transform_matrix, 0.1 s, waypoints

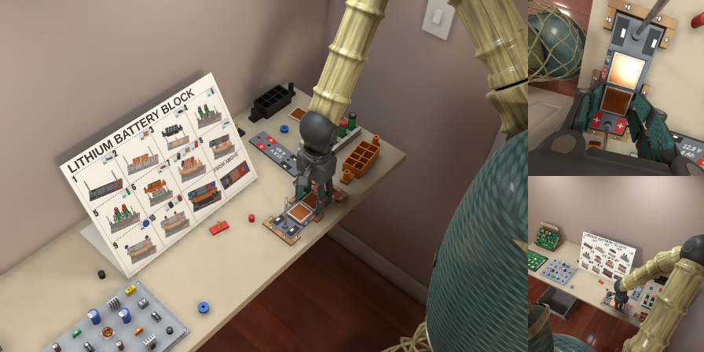R 510 -185 882, -1 -1 -100, 94 -33 0, 53. Camera 238 683 1964, 28 -60 -75, -91 -42 0
matrix: 0.327 0.945 -0.005 0.510 0.945 -0.327 -0.008 -0.185 -0.009 -0.002 -1.000 0.882; gripper: 0.053

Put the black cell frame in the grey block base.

matrix: 0.327 0.945 0.003 0.513 0.945 -0.327 -0.005 -0.185 -0.004 0.004 -1.000 0.906
